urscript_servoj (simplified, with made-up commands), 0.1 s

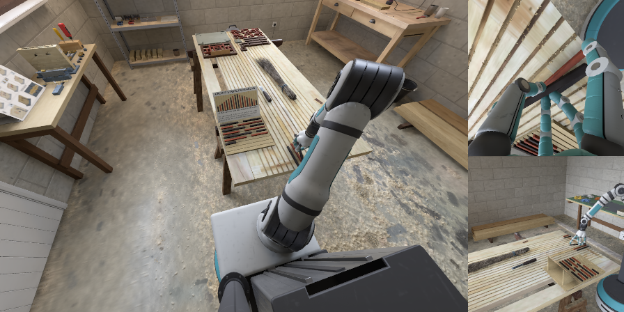R joints 44 32 111 4 31 -126, 440 -350 799, 9 -3 -99, 20 98 -2, 11, tips 0 -14 146, 89 -29 145, 8 11 146, -8 11 145, -90 -29 145. Torso joints 604. Base. Head -15 56. Camera 10 167 1538, 54 -14 -83, -26 -97 0
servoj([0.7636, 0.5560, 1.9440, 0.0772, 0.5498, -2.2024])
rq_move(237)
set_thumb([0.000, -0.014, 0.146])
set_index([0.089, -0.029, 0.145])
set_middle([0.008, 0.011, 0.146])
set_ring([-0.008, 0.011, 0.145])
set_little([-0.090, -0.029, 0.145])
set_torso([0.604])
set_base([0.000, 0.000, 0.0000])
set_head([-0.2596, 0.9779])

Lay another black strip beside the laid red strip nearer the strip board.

servoj([0.8145, 0.5750, 1.9321, 0.1044, 0.5413, -2.4077])
rq_move(255)
set_thumb([0.000, -0.006, 0.141])
set_middle([0.007, 0.005, 0.143])
set_ring([-0.007, 0.004, 0.141])
set_little([-0.089, -0.029, 0.145])
set_base([0.000, 0.000, 0.0003])
set_head([-0.2567, 0.9776])
